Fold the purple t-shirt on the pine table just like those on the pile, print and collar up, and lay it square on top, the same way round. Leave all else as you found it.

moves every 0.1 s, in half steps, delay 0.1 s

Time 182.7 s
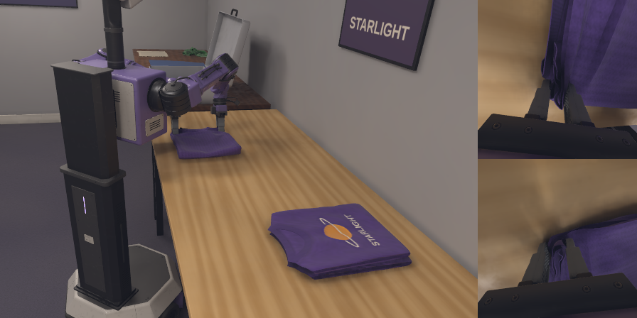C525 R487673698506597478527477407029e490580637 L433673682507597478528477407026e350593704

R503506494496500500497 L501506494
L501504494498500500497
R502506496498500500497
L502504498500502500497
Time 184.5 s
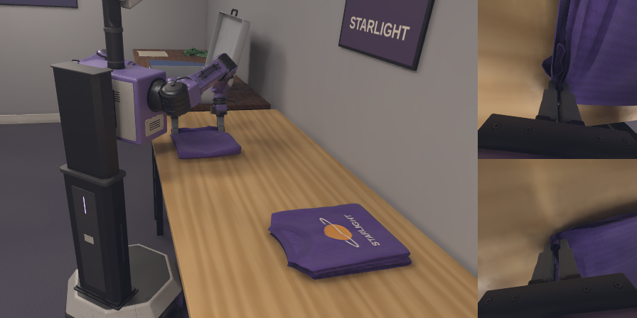C525 R488672697508596474527473408012e490580637 L433672681508596474527473408009e350594704

hold
L500508500500500500497
L500508500500500500497
R500512502500500500496 L500508502500500500497
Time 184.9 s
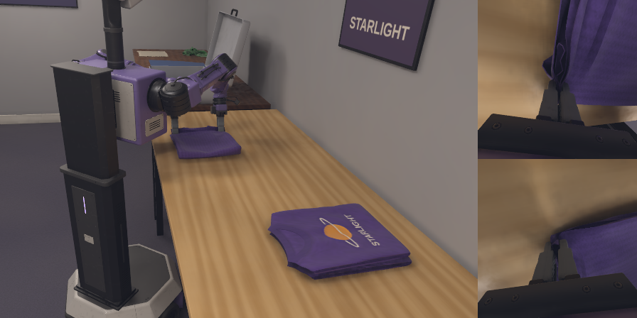C525 R488672697508596474527473408010e489580637 L434672681508596474527473408008e350594704

hold
L500508502500500502497
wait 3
R502502498500500502500 L500498498496502502500
R504492496498500500500 L502488496494502503500
R505480491496502500500 L503478494
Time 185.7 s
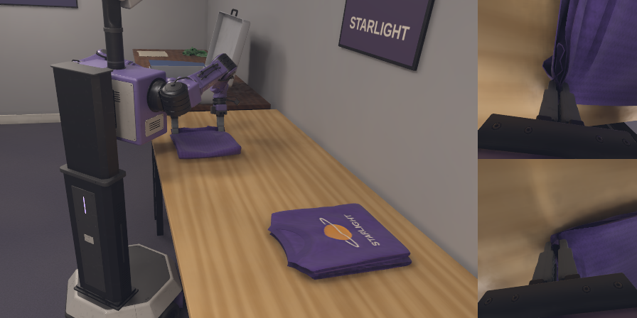C525 R488672697508596474527472408010e489580637 L434672681508596474527473408008e349594704

R505474489 L505472489496502500497
R505466487496500500496 L504464485
R504462485 L504462483
R504458483 L504458483498500500500
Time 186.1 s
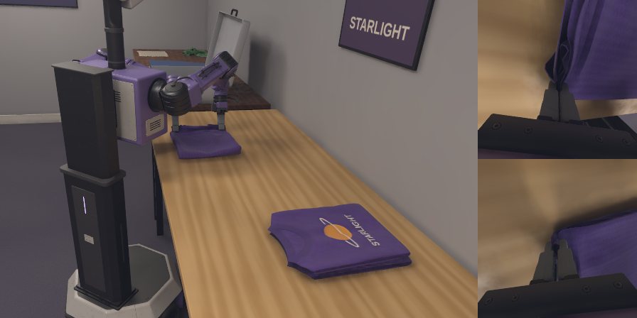C525 R488668695507596472526471408009e490577636 L434668680507595471526470408007e350593704

R506458481 L504458483
R505454477 L506456479
R509452473 L507452475
R510448467500500500500 L510448467502500500500
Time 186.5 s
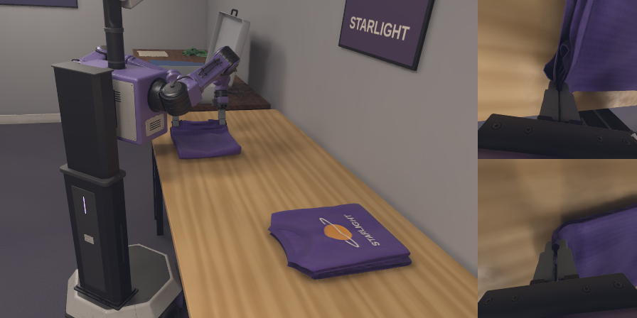C525 R489660692507596471527470408009e492571632 L435660676507595470526469408007e350589704

R512446462502500500500 L511446460502500502500
R513442458504500500500e526458445 L513442456504500502500
R513440454504500502500 L513440456504500502500
R515436454504500502500 L513436454504500502500
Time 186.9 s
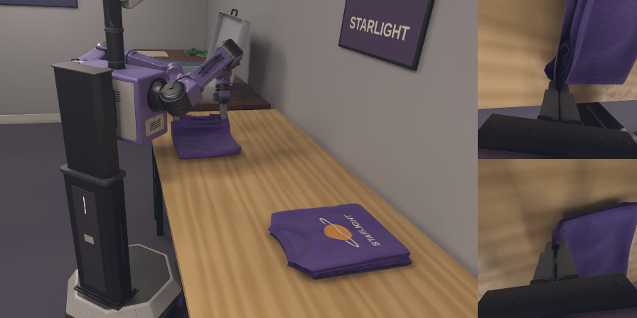C525 R491651686508596473527472408009e495563624 L437650670507596472526471408007e352584703

R513436454504500502500 L513436456506500501500
R511434458506500501500 L511434458506500503500
R510434465506500501500 L510434465506500503500
R507432473506500503500 L507434473506500503500
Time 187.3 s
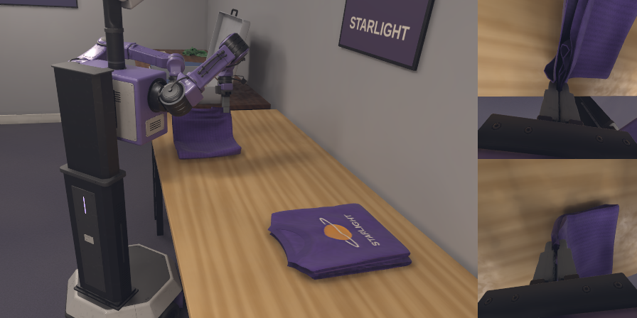C525 R493639678507597477527476407009e499556613 L439639662506597476527475407007e356577700

R506438481506500503500 L506438481506500501500
R503456490 L503458492
L500478496
L498496500500500502500
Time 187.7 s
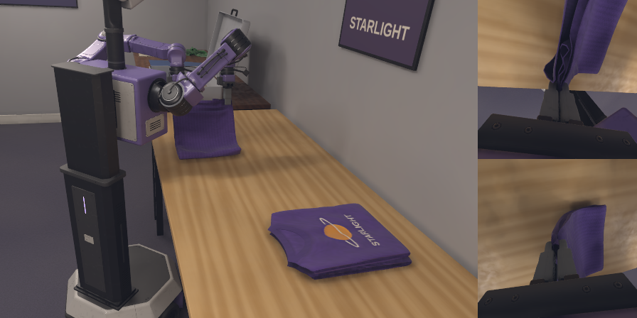C525 R494629674505598481528480406009e500552604 L441628658505598479527479406007e358571697

hold
hold
hold
hold
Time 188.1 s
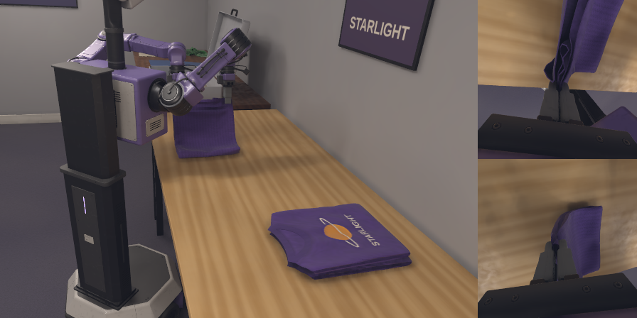C525 R495628674505598481528480406009e500551604 L440628659504598480527479406007e359570697

hold
hold
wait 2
R498470500502502500500 L498470500504500500500
R496440500506504499500 L496442500508500499500
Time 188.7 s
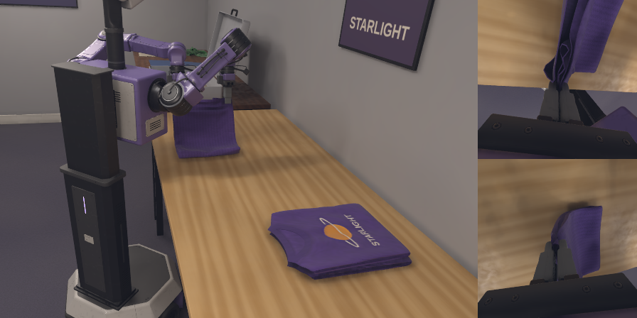C525 R495628674505598481528480406009e500551604 L440628659504598480527479406007e359570697

R496416498510506501500e494476468 L494420503512502501500
R493416495512506501500e496480464 L491420505514504502500
R495420495512508503500 L491422509515508504500
R495426495512510503500 L491424513515510504500
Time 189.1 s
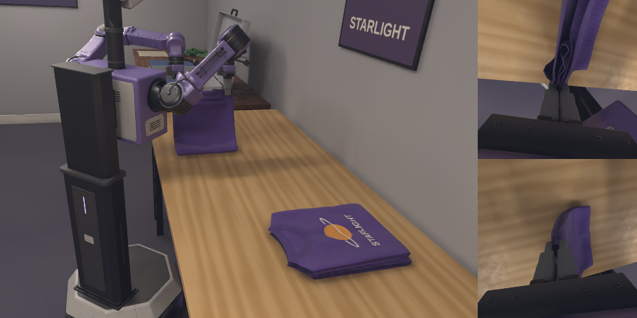C525 R494616674504599485525485404009e499548599 L439616659504599485526485405007e358563694

R495428495515512504500 L490428515515512504500
R493432495515512504500 L488432516515512504500
R491438493514512502500 L486438516514512502500
R491446493514512502500 L488444518514512502500
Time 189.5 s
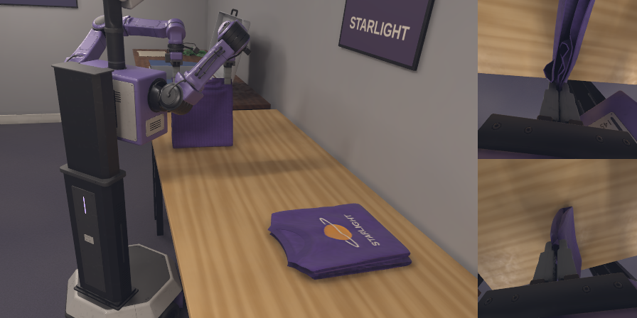C525 R493604673501600494519494402009e498545592 L438604662501600494520494402007e357555688

R489454495514512502500 L486454522514512502500
R490458499512514503500 L487460524512514503500
R488460501512514501500 L485462528512514503500
R487462506512516501500e502498486 L484462534512516503500
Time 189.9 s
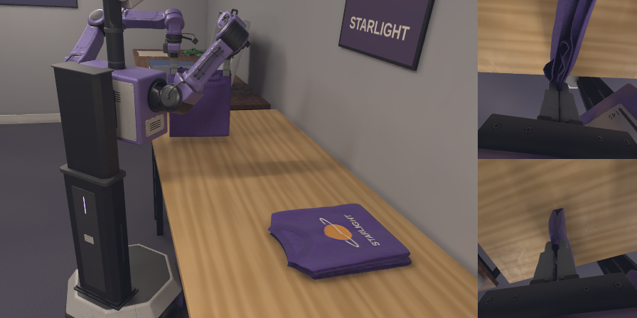C525 R491596672500600501513501401009e497542587 L436595665500600502513502401006e355549684

R483464510512516501500e509504491 L479462541512516503500
R481466512512518501500e514510496 L477464545512518501500
R478466517512520501500e508508501 L478466551512518501500
R476466519512520501500e506506503 L476468555512520501500
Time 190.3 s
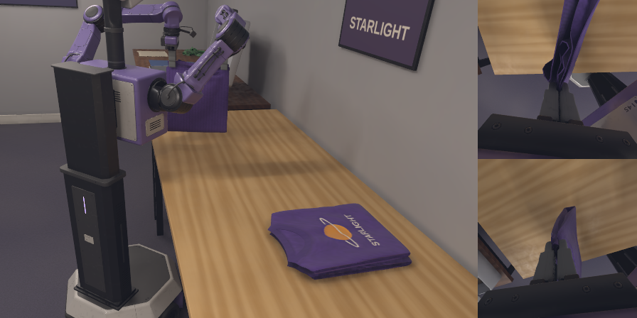C525 R489588673500600509502509400009e497542585 L432588672500600510502510400006e351545682

R472468521512522501500e501502508 L475468561512520501500
R471470524512522499500e493494509 L473470566514522498500
R469474526512522499500e483488512 L472472570512522499500
R465474530512522497500e482488514 L472474574512524499500
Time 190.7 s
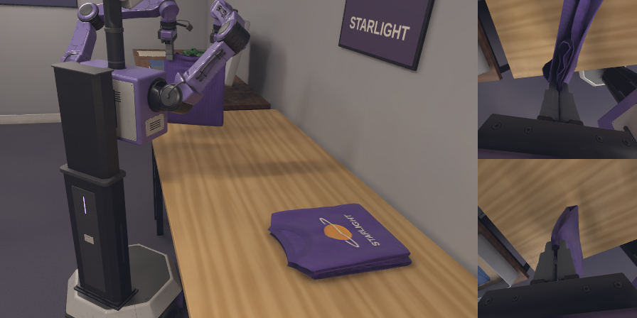C525 R484583677502599516489516402009e497543586 L428583682501599517490517402006e345544681

R464478532512524497500e482490520 L471478578512524499500
R462480535512526497500e478488523 L473480582512526499500
R460484535512528499500 L472484586512526497500
R456486537512528497500 L472486588512526497500
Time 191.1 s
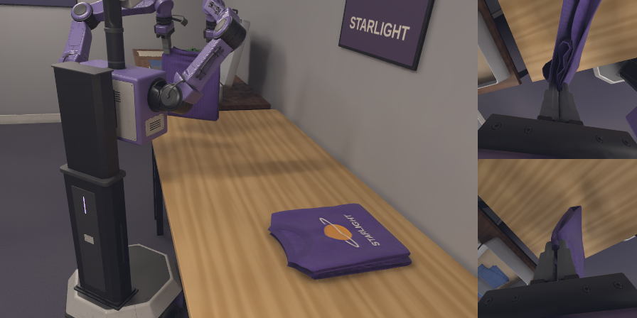C525 R478579682506597522476523406009e494541590 L423578696506597523476524406006e339544681

R452490540512528497500 L470490590510528497500
R452492540510526497500 L472492586510528497500
R467496526508518497500 L481496561
R485498514504510500500 L491498529
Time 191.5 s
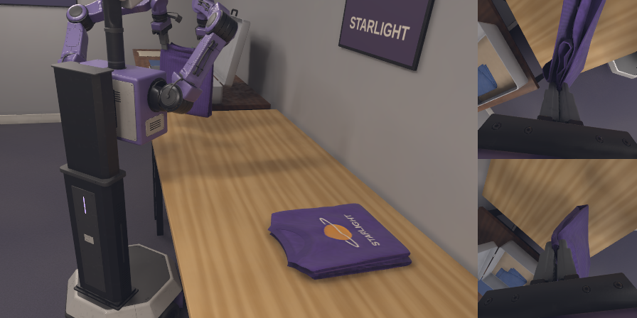C525 R470577689512596527461530413009e486537594 L419576711512596527462530413006e332547684

L501500506502502500500
hold
hold
hold
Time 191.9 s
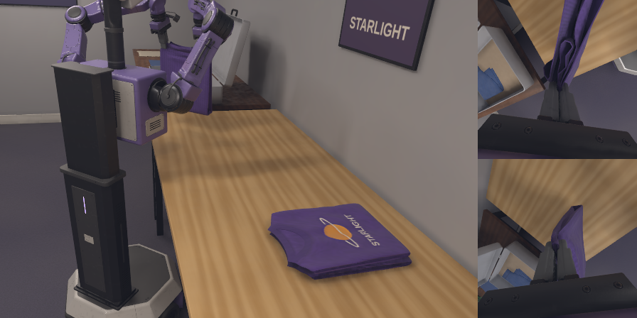C525 R468577691514595528458531415009e484536596 L418576715514595528459531414006e331548684

hold
hold
hold
hold
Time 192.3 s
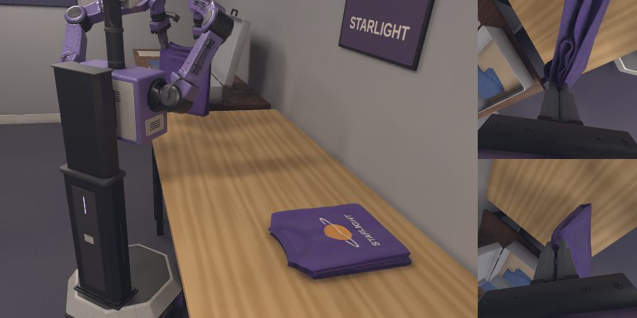C525 R468577691514595528458531415009e484536596 L417577715514595528459531414006e331548684

R500500498
hold
hold
hold
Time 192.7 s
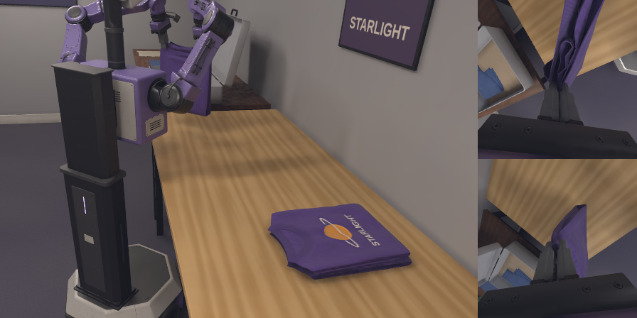C525 R468577691514595528458531415009e484536596 L418576715514595528459531414006e331548684

hold
hold
hold
hold
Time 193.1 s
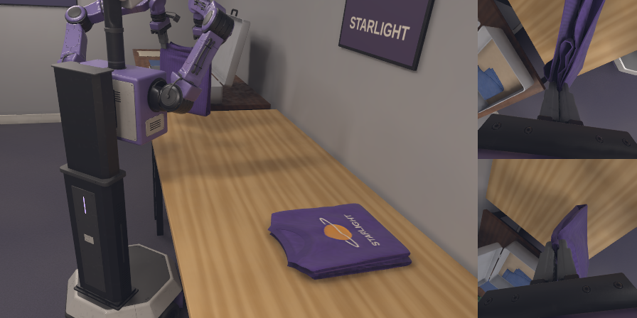C525 R468577691514595528458531415009e484536595 L418576715513595528459531414006e331548684

hold
hold
hold
hold
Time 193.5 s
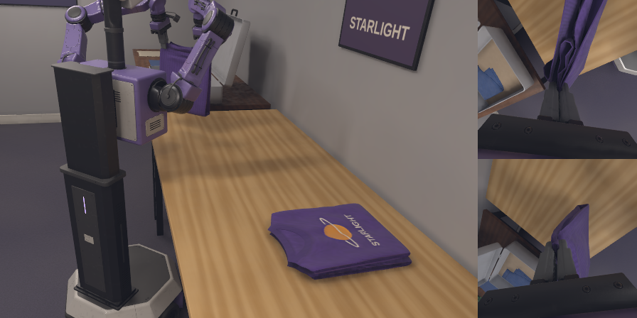C525 R468577691514595528458531415009e484536595 L418576715514595528459531414006e331548684

hold
hold
hold
hold
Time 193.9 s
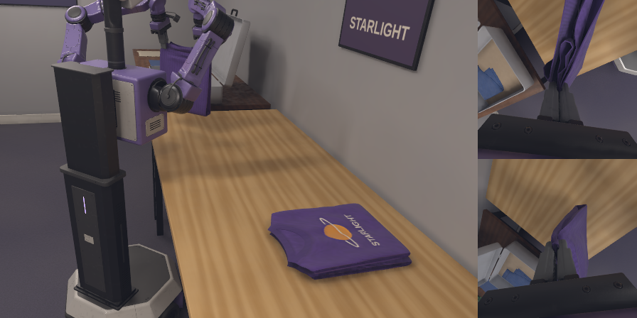C525 R468577691514595528458531415009e484536595 L418576715514595528459531414006e331548684

hold
hold
hold
B499500501
B494500508
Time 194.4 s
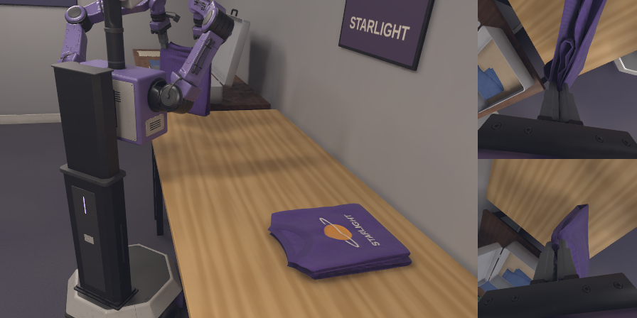C525 R468577691514595528458531415009e484536596 L418576715514595528459531414006e331548684

B482500523
L496496496 B468499543
R491494493 L489494491 B455498559
R487492491 B448497569
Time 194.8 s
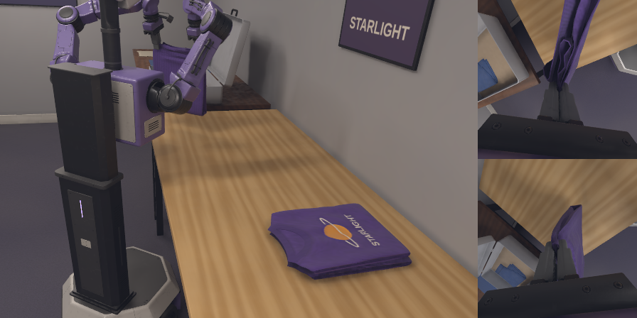C525 R458578690511595528464530412009e481536595 L406577711511595529465531411006e323548676

L491496493 B445496572
R500498498 L500498498 B447496570
R506502501500500500500 B453497560
B463498545
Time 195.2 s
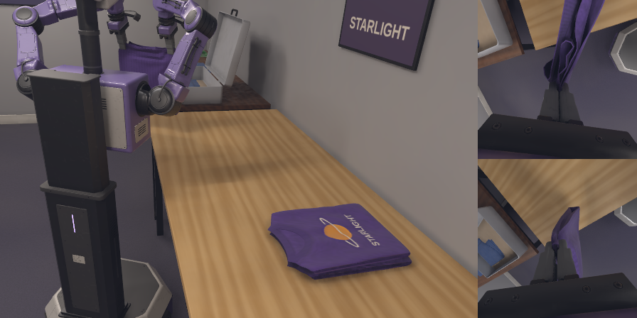C525 R427576680506595531482531407009e470536594 L372576690506595531483531407006e300548641

L506500503 B476499529
R505502505 B489500512
R507502507 L507504509 B493500501
B487500499
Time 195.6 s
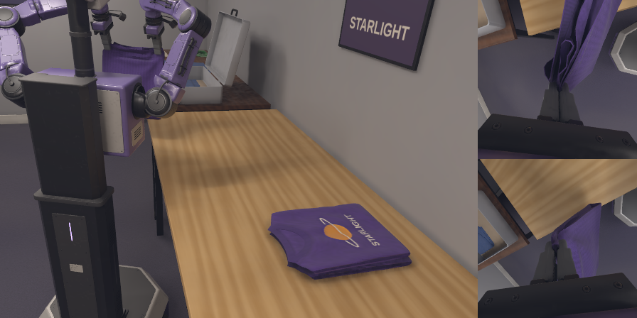C525 R417576674504595531489531406009e465535591 L362576680503595532490532406006e291548622

B475500500
B464500500
B455500500
B447500500
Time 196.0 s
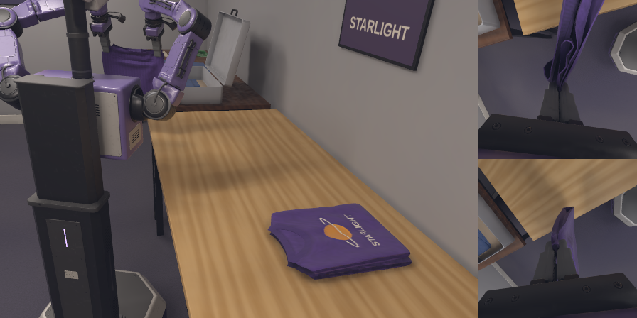C525 R417577665504595530489531405009e465536583 L362577671503595531490531405006e291548614

B440500500
R502502502 B434500500
L500498496 B430500500
B427500500
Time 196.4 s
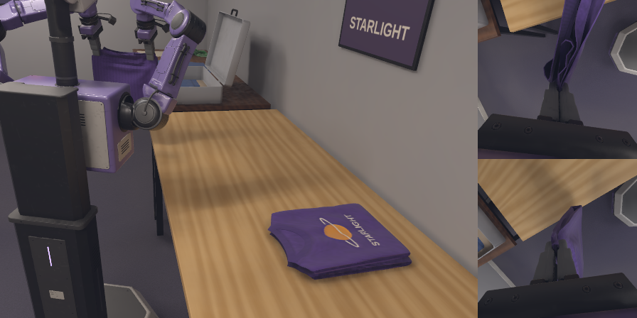C525 R415577641504595530489531405009e462536560 L359577647503595531490531405006e288548591

B425500500
B425500500
B426500500
B429500500
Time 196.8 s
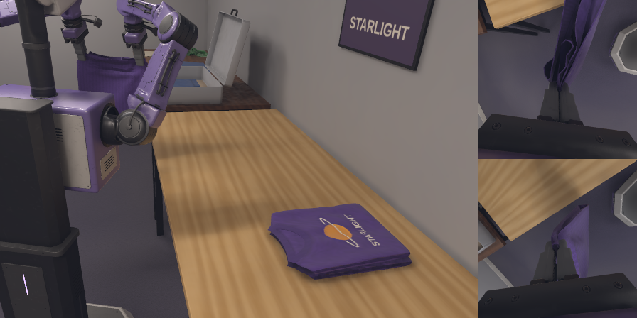C525 R411577610504595531489531406009e459536530 L356576616503595531490531406006e285548562

B432500500
B438500500
B444500500
B452500500
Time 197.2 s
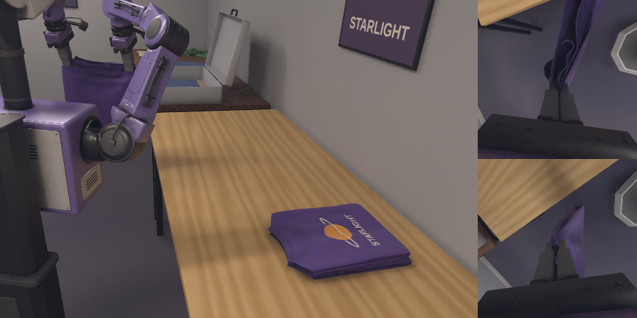C525 R409576584504595531489531406009e456536503 L353576589503595531490531406006e282548534

B461500500
B471500500
B481500500
B490500500
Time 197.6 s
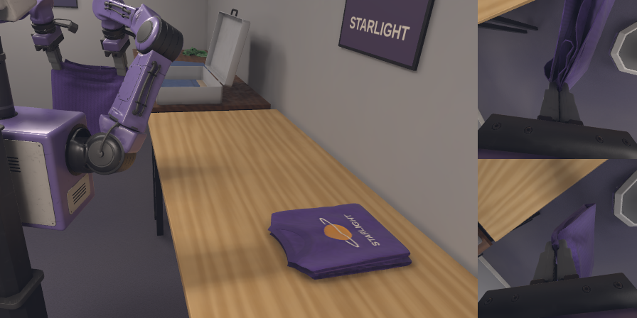C525 R407576569504595531489531406009e454536486 L351576574503595531490532406006e280548518

B497500498
B500500491
B501500482
B500500472
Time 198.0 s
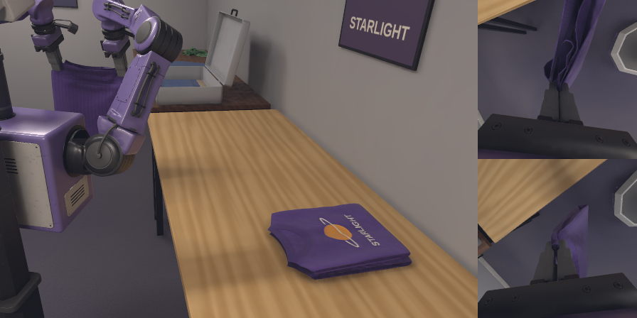C525 R408577568504595531488531406009e454536483 L353577574504595531488531406006e281548516

R504498496 L504498498 B500500464
L504498498 B500500456
B500500449
B500500442
